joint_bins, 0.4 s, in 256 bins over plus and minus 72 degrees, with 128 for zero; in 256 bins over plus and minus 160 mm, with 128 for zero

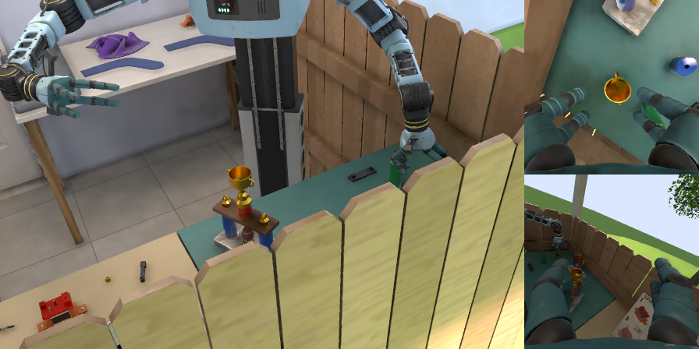R joints 66 64 -73 76 -10 70 153, 540 -227 499, 16 98 -7, 93 -13 35, 112, tips 19 -66 131, 19 66 131, -19 66 131, -19 -66 131. L joints -39 28 28 114 30 -76 63, 259 486 147, 12 16 -98, -28 -94 -19, 60, tips 19 38 120, 19 -38 120, -19 -38 120, -19 38 120. Torso joints 901. Base. Camera 1397 373 1035, -75 -21 -62, -21 97 -8

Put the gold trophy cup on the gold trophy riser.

128 129 128 129 128 128 128 255 128 128 128 128 128 128 128 128 128 128 128 128 136 130 126 113 135 125 125 137 128 128 128 128 128 128 128 128 128 128 128 128 128 128 128 128
